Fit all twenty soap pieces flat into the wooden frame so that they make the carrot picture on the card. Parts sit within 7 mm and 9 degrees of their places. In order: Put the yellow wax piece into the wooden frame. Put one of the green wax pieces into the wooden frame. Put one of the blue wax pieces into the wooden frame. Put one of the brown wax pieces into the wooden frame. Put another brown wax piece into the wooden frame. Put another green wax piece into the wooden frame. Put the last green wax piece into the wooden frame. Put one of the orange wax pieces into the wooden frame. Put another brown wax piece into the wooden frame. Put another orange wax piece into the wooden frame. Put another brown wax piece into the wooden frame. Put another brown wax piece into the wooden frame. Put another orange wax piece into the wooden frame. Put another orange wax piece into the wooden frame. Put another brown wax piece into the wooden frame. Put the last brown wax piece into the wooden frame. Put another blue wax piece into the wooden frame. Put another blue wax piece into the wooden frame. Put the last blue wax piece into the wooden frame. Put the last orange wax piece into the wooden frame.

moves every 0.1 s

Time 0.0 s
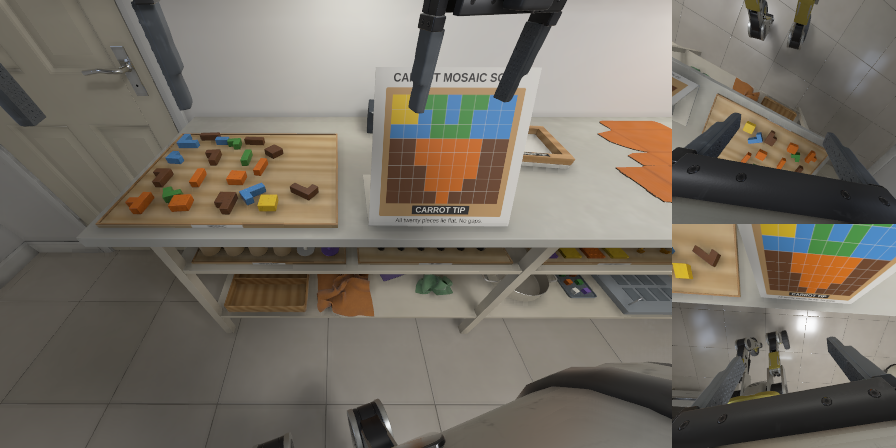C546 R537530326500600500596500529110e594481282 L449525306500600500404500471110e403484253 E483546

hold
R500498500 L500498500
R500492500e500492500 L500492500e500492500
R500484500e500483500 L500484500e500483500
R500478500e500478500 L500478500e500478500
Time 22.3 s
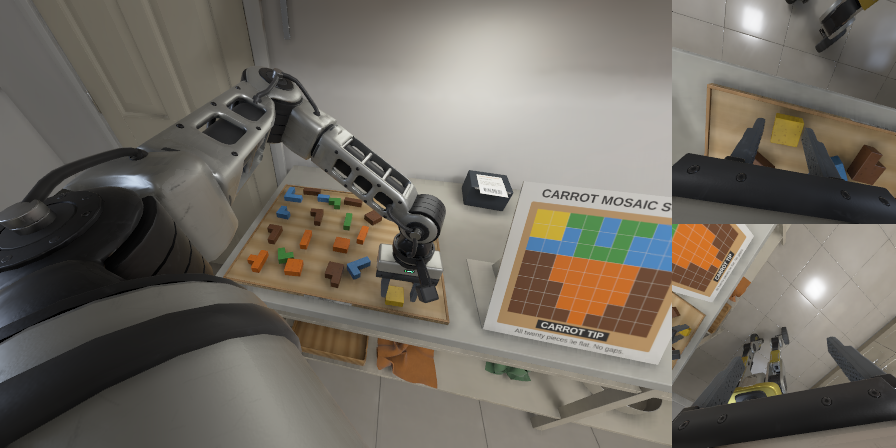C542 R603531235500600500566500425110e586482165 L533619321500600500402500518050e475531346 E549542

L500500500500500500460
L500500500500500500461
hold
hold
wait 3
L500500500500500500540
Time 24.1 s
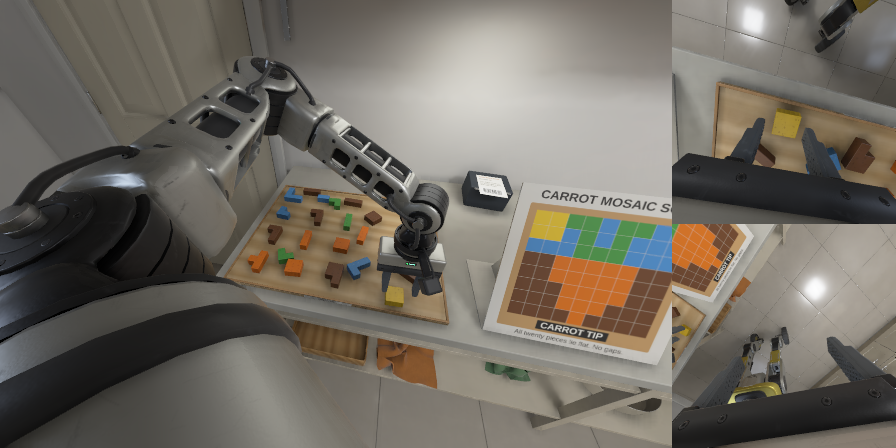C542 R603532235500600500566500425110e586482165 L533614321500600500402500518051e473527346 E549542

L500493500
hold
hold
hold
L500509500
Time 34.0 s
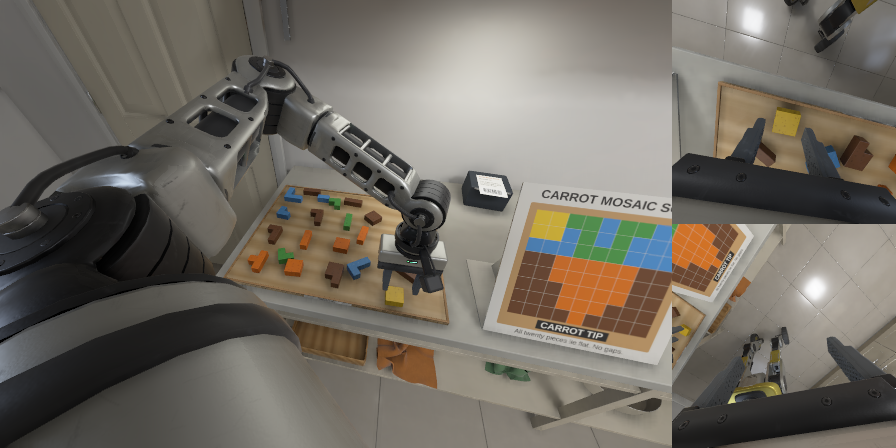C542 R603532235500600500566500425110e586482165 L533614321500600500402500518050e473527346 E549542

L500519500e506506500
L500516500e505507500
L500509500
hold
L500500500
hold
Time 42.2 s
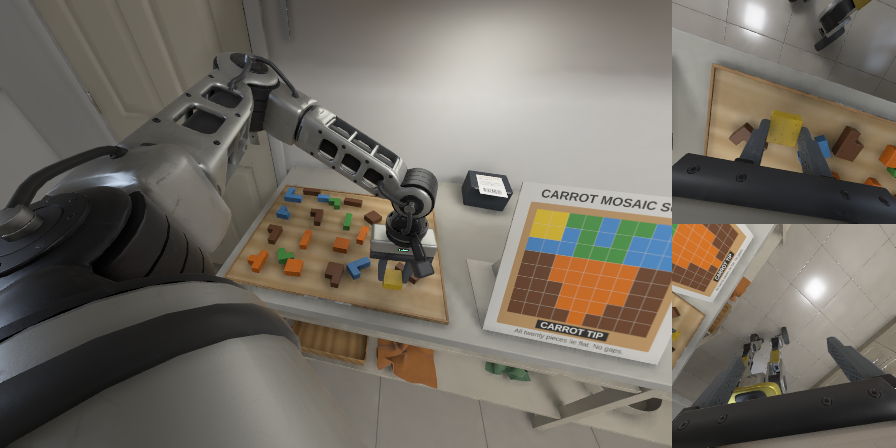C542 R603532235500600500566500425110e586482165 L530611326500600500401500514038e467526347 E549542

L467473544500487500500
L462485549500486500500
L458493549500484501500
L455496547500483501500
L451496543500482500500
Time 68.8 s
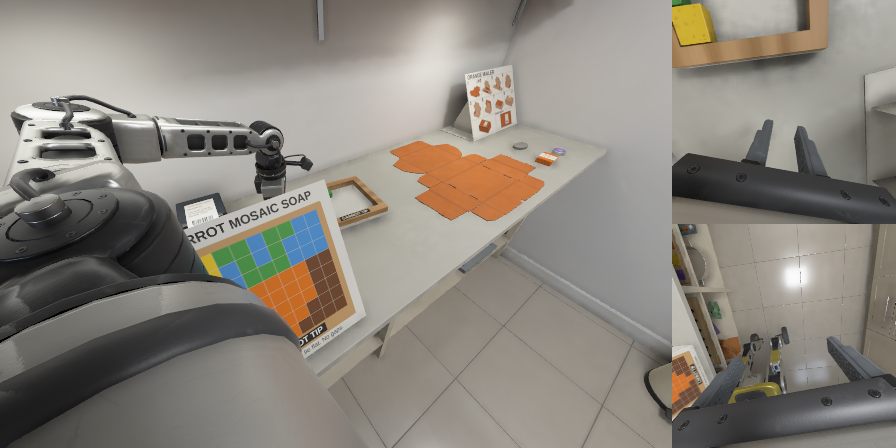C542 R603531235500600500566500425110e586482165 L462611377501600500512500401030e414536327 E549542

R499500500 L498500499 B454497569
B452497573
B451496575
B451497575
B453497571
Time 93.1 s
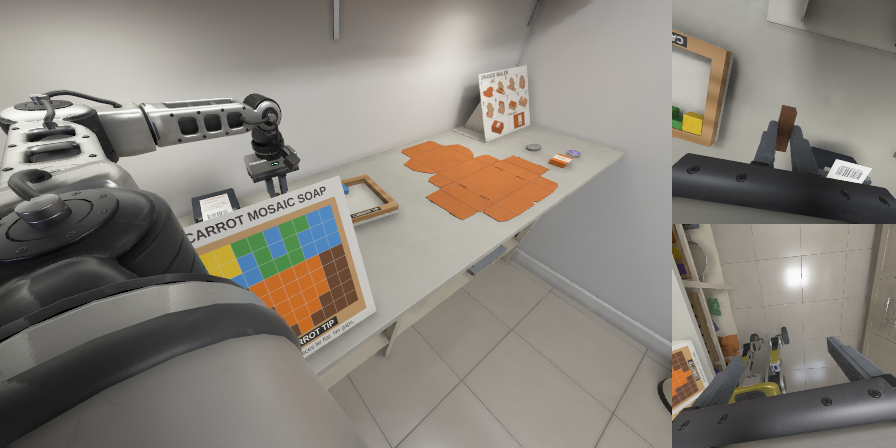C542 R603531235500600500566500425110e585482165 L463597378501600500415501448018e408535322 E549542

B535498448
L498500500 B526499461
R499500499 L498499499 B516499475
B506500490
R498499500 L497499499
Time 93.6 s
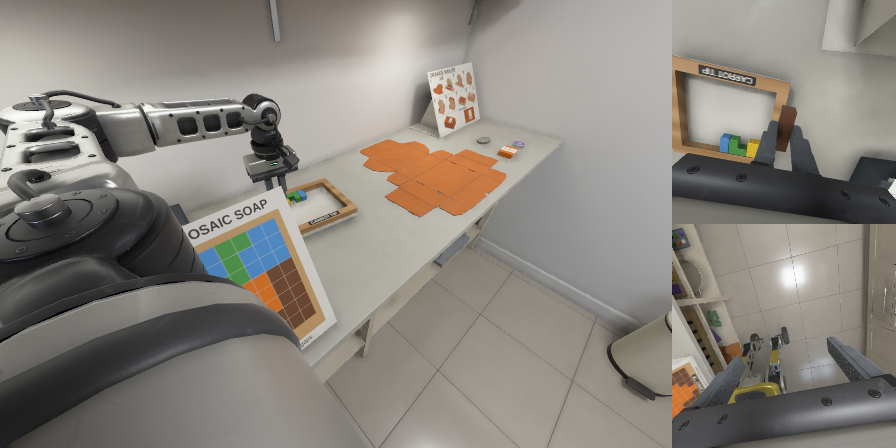C542 R603531235500600500566500425110e586482165 L462598378501600500415501448018e412535326 E549542

hold
hold
R501501501
hold
hold
hold
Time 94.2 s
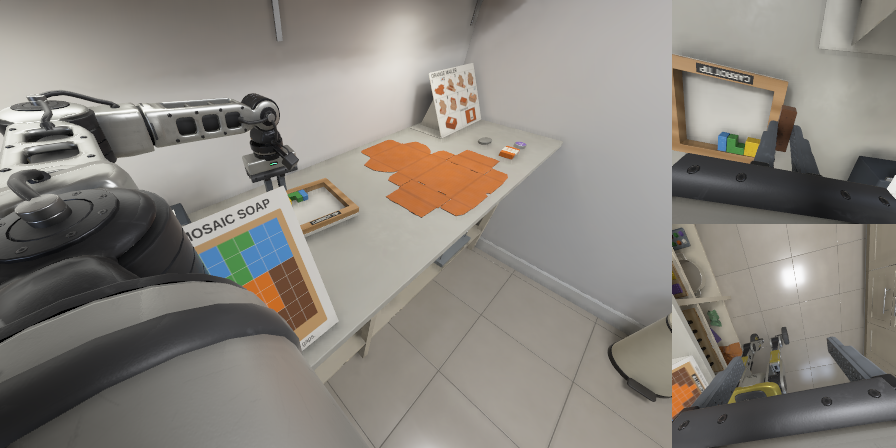C542 R603531235500600500566500425110e586482165 L462597378501600500415501448018e412535325 E549542

hold
L502507509
L503515517
L504518521
L505518521
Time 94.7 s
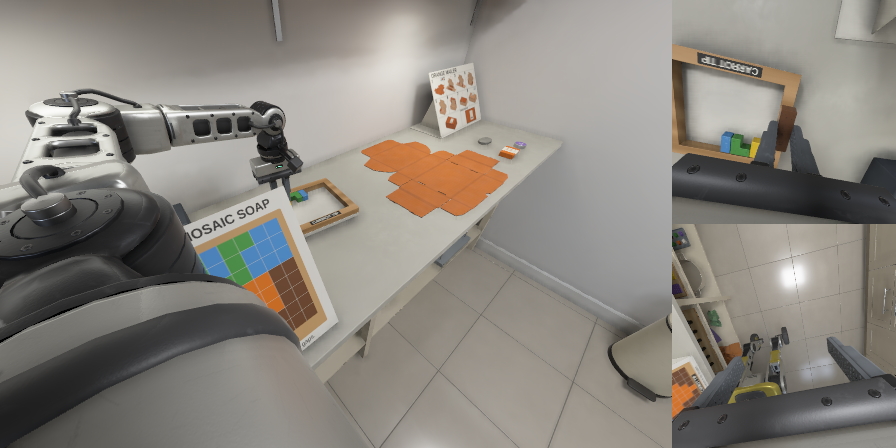C542 R603531235500600500566500425110e586482165 L464603385501600500415501448018e417535329 E549542

L504517518501499500500
L503515515
L502513510
L501511506
L500510503
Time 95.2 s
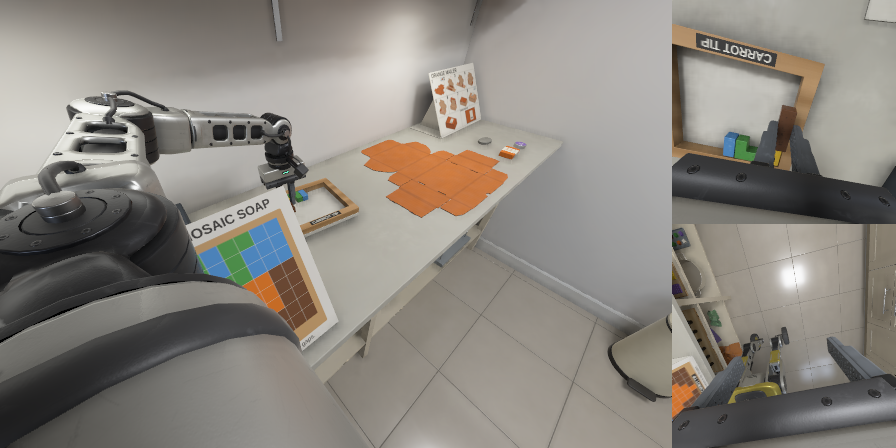C542 R603531235500600500566500425110e586482165 L465610391501600500415501447018e423536334 E549542

L500508501
hold
L500501500
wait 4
L500500499
hold
hold
L499500500
hold
hold
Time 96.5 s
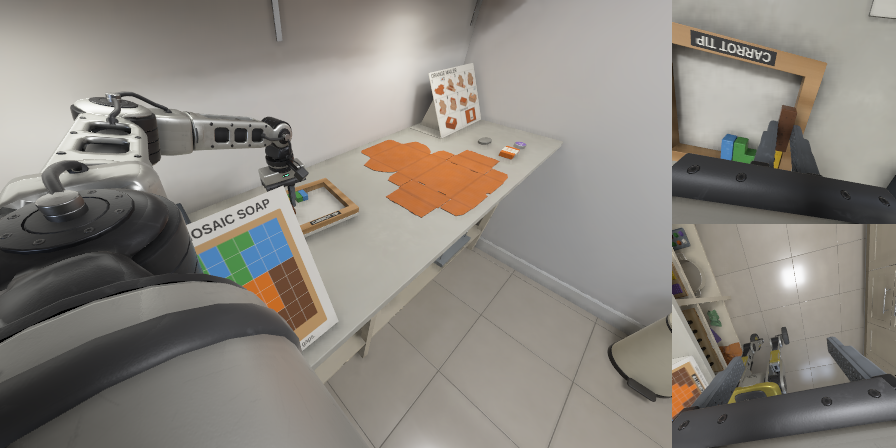C542 R603531235500600500566500425110e586482165 L465613391501600501415501447018e424536335 E549542

L500502501
L500504501
L500505501
L500505500
L500505500
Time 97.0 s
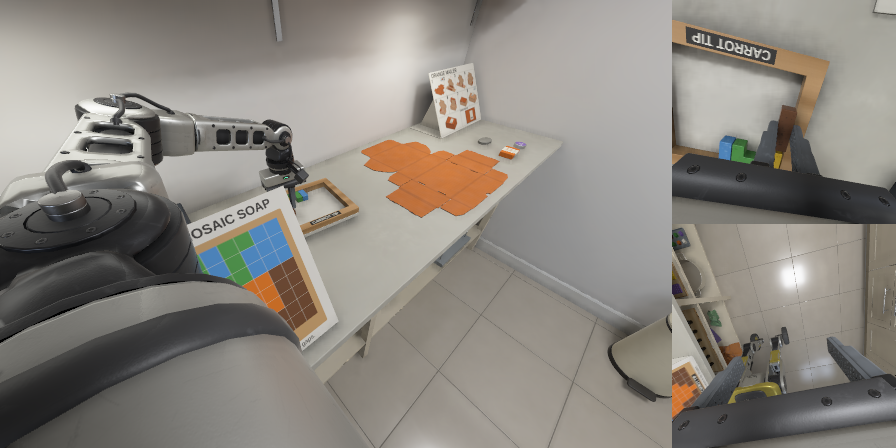C542 R603531235500600500566500425110e586482165 L465615391501600500415501447018e424537335 E549542

L500505500
L499505500
L499506500
L499505500
hold
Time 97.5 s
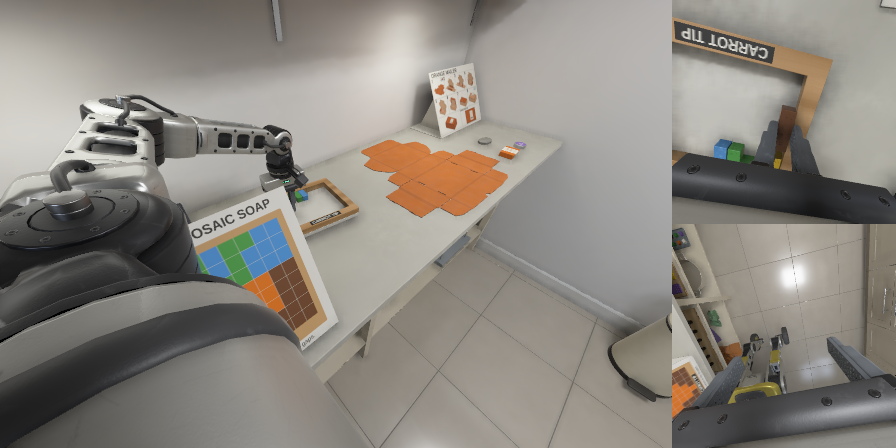C542 R603531235500600500566500425110e586482165 L464618391501600500415501447018e425537335 E549542

hold
L500500499500500500510
L500500499500500500507
L500500500
hold
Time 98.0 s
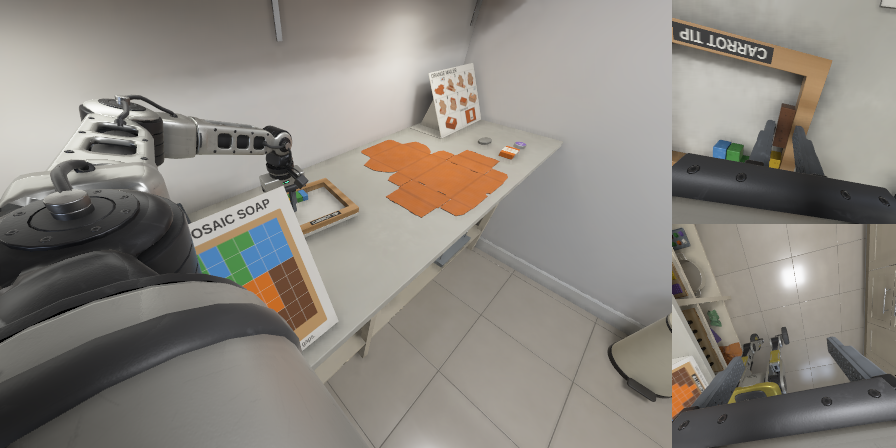C542 R603531235500600500566500425110e586482165 L464618391501600501415501447025e425537335 E549542

hold
hold
L498483499500501500505
L494466496500503500500
L479460485500508500500
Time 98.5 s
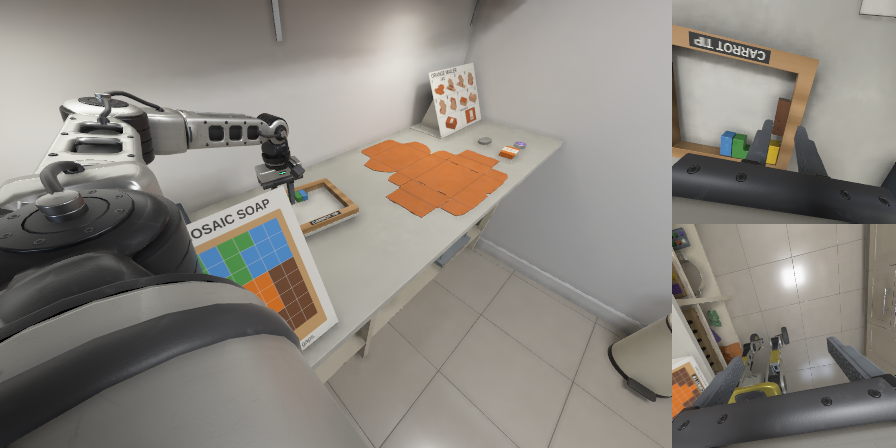C542 R603531235500600500566500425110e586482165 L463608389501600501413501450030e422536333 E549542

L463465474500512500500
L451477466500515500500e457497459
L445489462499516500500e458499453
L444499461499516500500e463500451
L446504462499515500500e470499450
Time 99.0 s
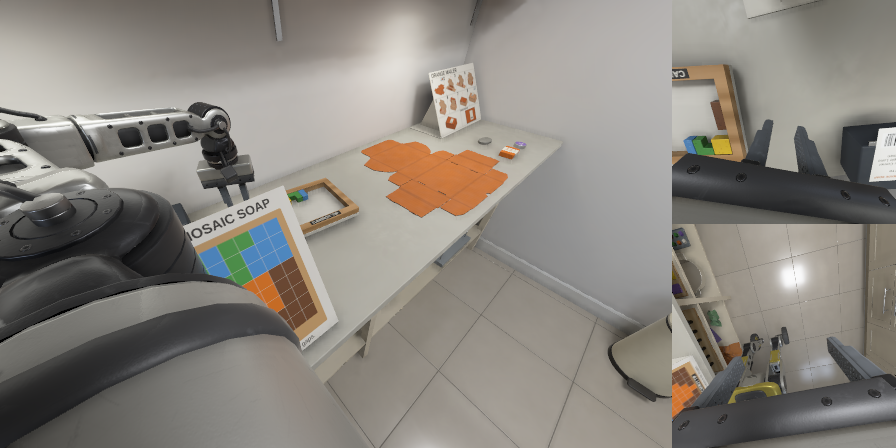C542 R603531235500600500566500425110e586482165 L435600371502600501403502476030e401534311 E549542

L453505467500512500500e478498455
L464504474500507501500e486499467
L481502486499503501500e493499481
L494501496499501500500e498498494
Le500498500
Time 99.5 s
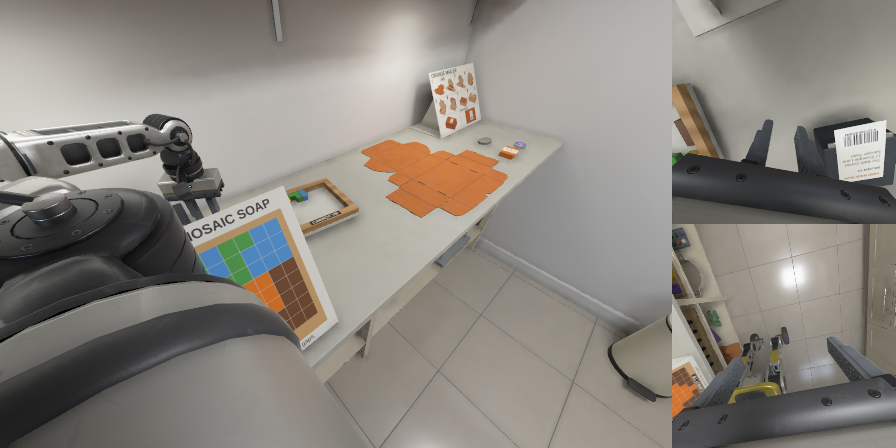C542 R603531235500600500566500425110e586482165 L423602362501600500401501485030e394534296 E549542

hold
B499500501
B495500507
B488500518
B479499531
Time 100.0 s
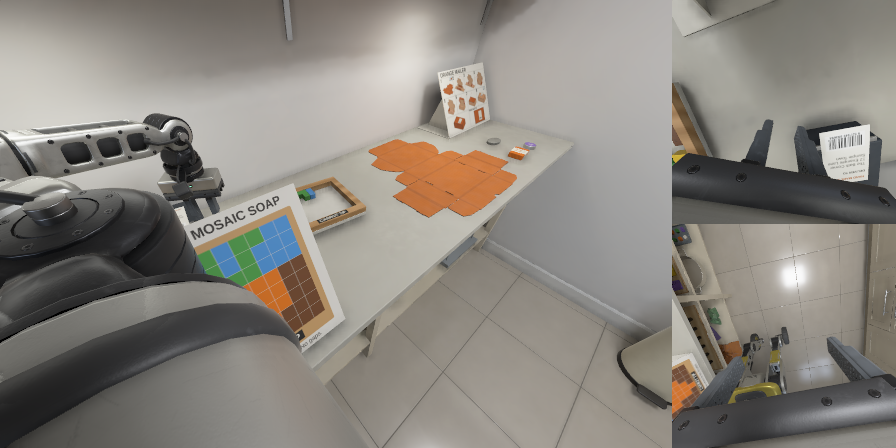C542 R603531235500600500566500425110e586482165 L422601362501600500401501485030e395533298 E549542

R498499500 L497500499 B471499543
B464498554
B459498563
L499500499 B454497569
B451497573
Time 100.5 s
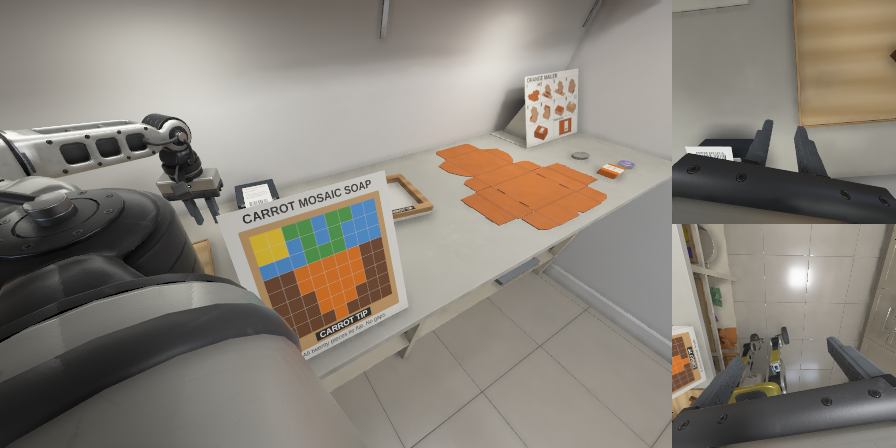C542 R603531235500600500566500425110e586482165 L422602361501600500401501485030e394533296 E549542

B450497575
R500500500 B451496575
B453496572
B456497567
B460498560
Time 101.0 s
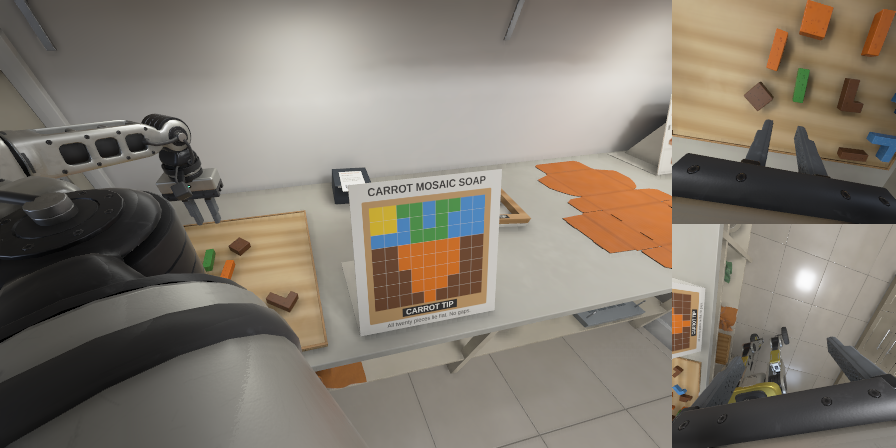C542 R603531236500600500566500425110e587482165 L422602362501600500401501485030e398533300 E549542

B466498551
B474499540
R502501499 L502499500 B482500528
L502500501 B491500515
L502500502
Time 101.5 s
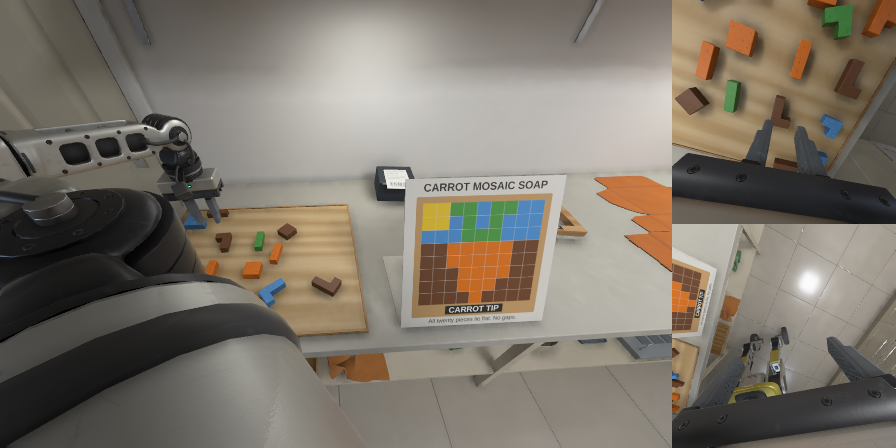C542 R603531235500600500566500425110e586482166 L423601362502600500401502485030e395533296 E549542

L502500501
R501500500
hold
hold
hold
hold
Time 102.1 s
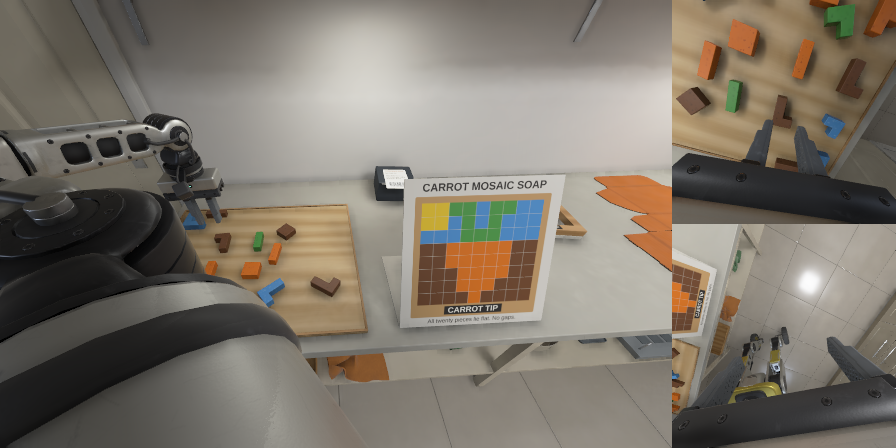C542 R603531235500600500566500425110e586482165 L423601362501600500401501485030e394533296 E549542

L502512501
L505524502
L506528503500501500500
L505526503
L503516502
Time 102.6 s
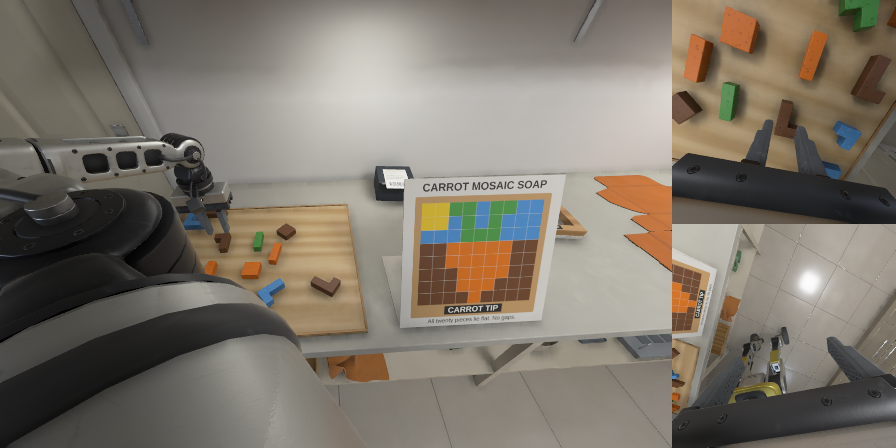C542 R603531235500600500566500425110e586482165 L425612363501600500401501486030e396534301 E549542

hold
hold
hold
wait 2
L501500500
L501500501
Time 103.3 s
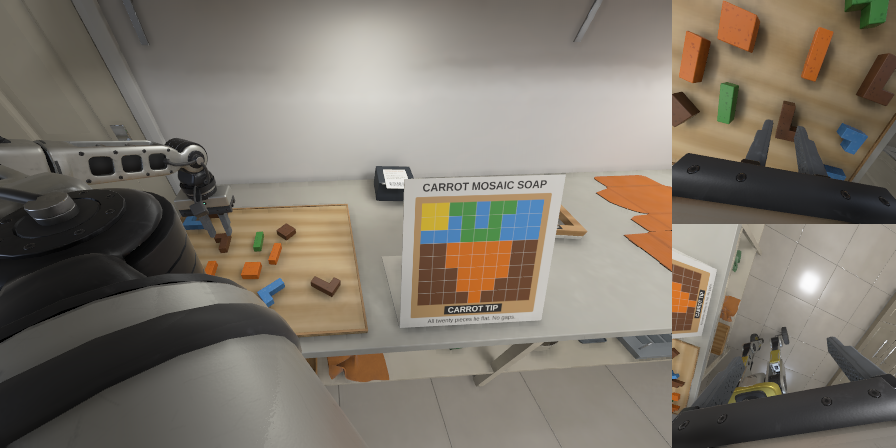C542 R603531235500600500566500425110e586482165 L425614363501600500401501486030e396534301 E549542

hold
L500500500
hold
L500501500
Re500500500 L499509499e500504500
L498516499500499500500e501504502
L499518500e502503504
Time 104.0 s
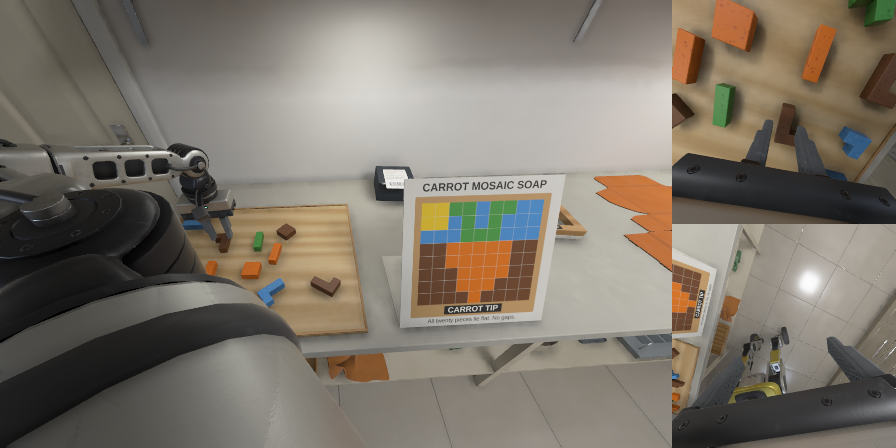C542 R603531235500600500566500425110e586482165 L425617363501600500401501486030e396535302 E549542

L500515500e503503506
L500509500
hold
hold
hold
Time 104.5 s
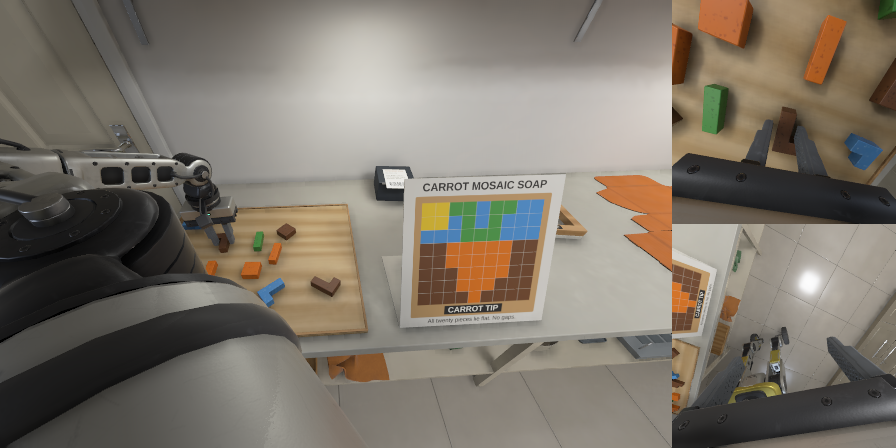C542 R603531235500600500566500425110e586482165 L425621363501600500401501485030e397536303 E549542

L500500500500500500470
hold
hold
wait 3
L500486500500497500500
L501473500500491500500
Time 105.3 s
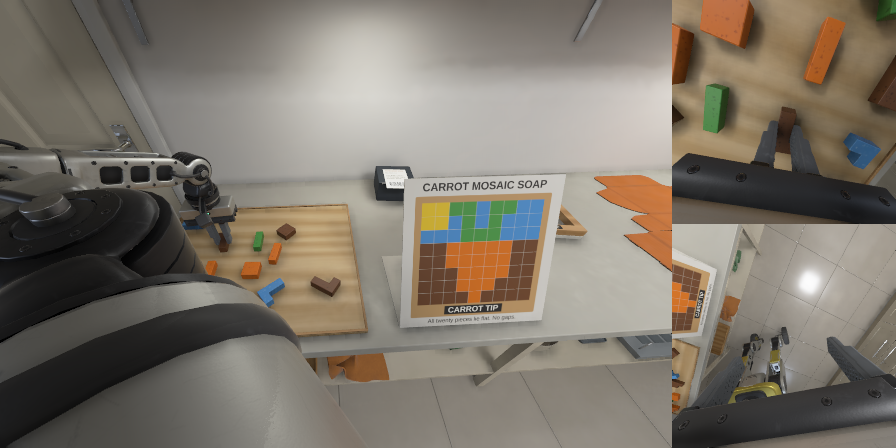C542 R603531235500600500566500425110e586482165 L425619363501600500401501484018e397535302 E549542

L506472502500477500500e498498496
L512479505499464500500e501501503
L516486507499459500500e503501507
L517491507499458500500e504501509
L516494506500457500500e505501511
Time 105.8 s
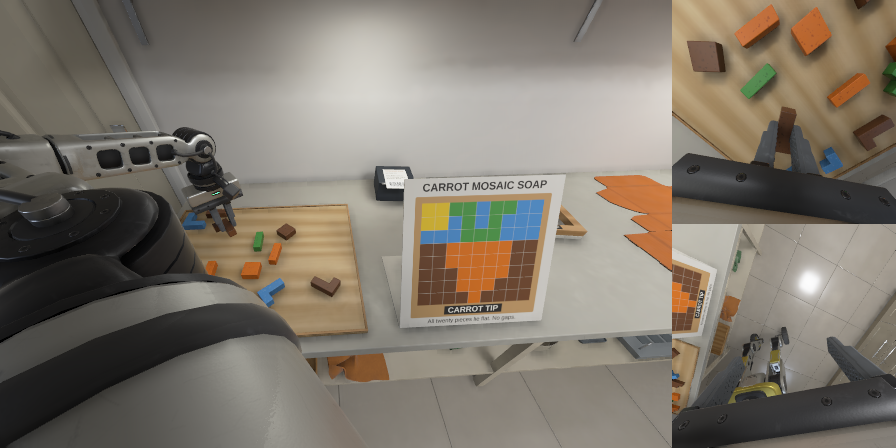C542 R603531235500600500566500425110e586482165 L431609365501600500429500429018e397535304 E549542

L515496506500457500500e505500510
L515497506500457499500e505501510
L515497506500457499500e505500510
L515498505499457500500e506502510
L515499505499457500500
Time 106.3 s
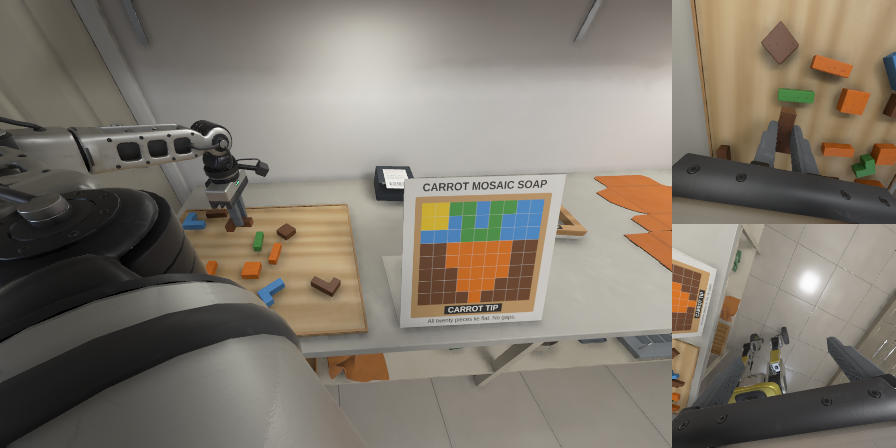C542 R603531235500600500566500425110e586482165 L439607368501600500502500400018e400535309 E549542

L514499506500457500500
L514499506500457500500
L514500506499457500500
L515500505499457500500e508503510
L515500505500456500500
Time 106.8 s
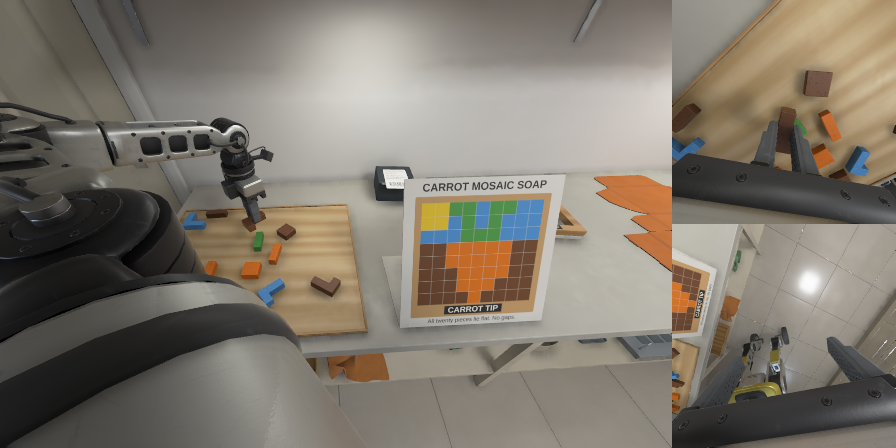C542 R603531235500600500566500425110e586482165 L447607371501600500574499432018e404535316 E549542

L515500506500457500500
L516500506499457500500
L517500507499457500500
L518500507500457500500
L519500508500458500500
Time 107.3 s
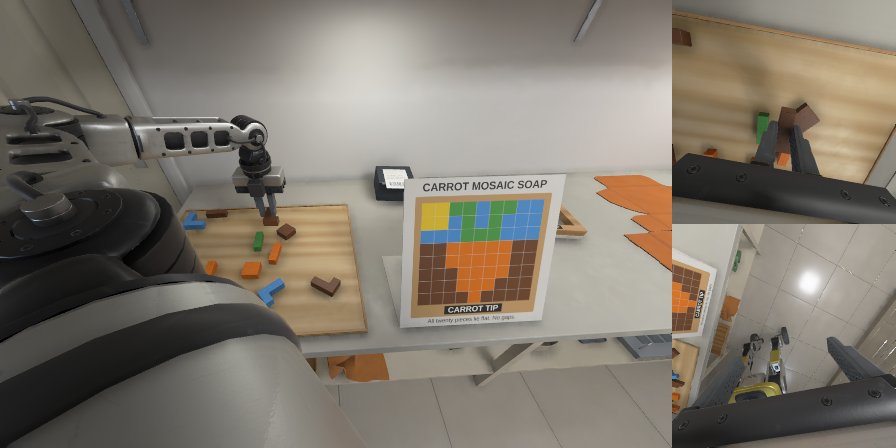C542 R603531235500600500566500425110e586482165 L456607375501600500600499507018e409535322 E549542

L519499508500465500500
L516500506500473500500
L509500503500485500500
hold
hold
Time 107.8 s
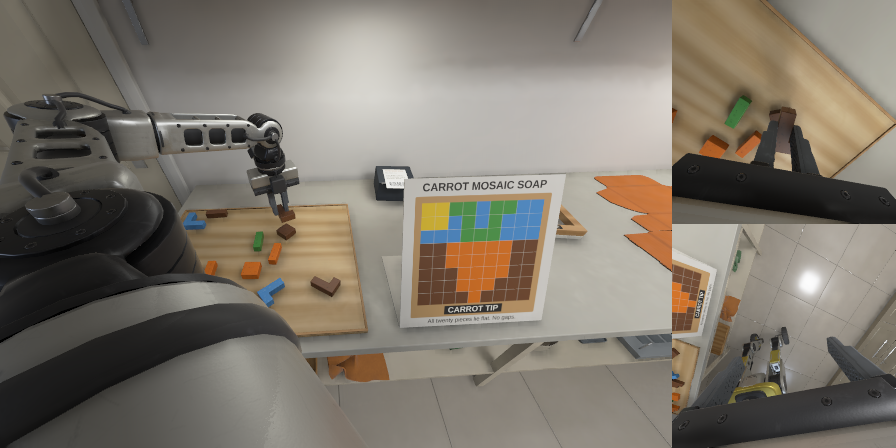C542 R603531235500600500566500425110e586482165 L463607377501600500589499546018e413535327 E549542

L500500500
B501500499
B505500493
B513500481
B522499466
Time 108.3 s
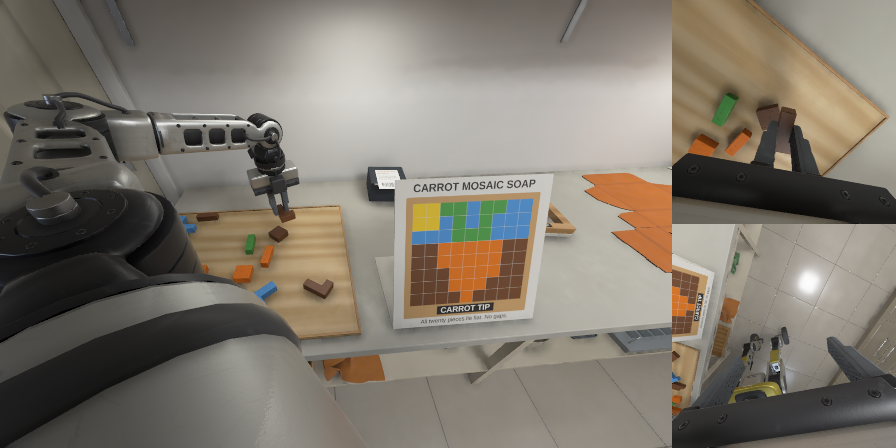C542 R603531235500600500566500425110e587482166 L463607378502600500589498546018e414535327 E549542

R502501500 L503500501 B530499453
B537498443
B543498435
L501500500 B547497430
B548497427
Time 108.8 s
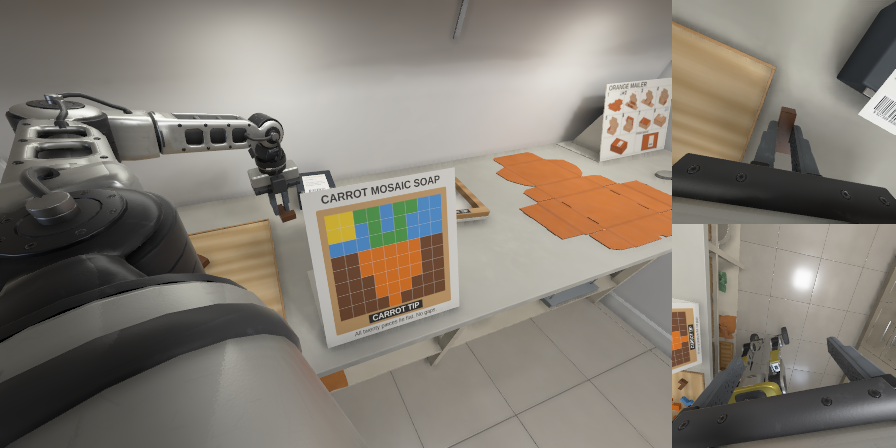C542 R603531235500600500566500425110e586482166 L463607377501600500589499546018e409535323 E549542

L501500500 B548496426
B546497429
R500500499 B542497435
B537498443
B531498453
